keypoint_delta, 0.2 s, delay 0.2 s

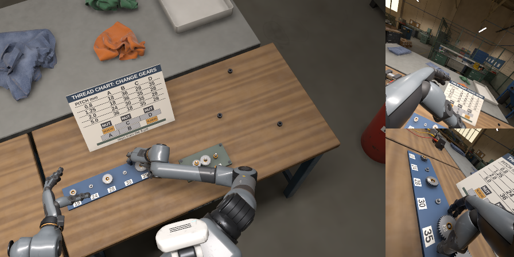R -224 1692 674, 1 100 0, -91 1 42, 73, tips 17 2 123, 28 91 124, 6 91 124, -13 40 67. L -370 1217 421, 53 45 72, 79 4 -61, 96, tips 17 13 122, 29 -106 124, 6 -107 125, -18 -107 121. Base. Camera 2581, 0 89 45, 100 0 0

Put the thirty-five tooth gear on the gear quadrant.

R501506500504499498496500502t500500500i500500500m500500500r500500500 L500500500 B500500500
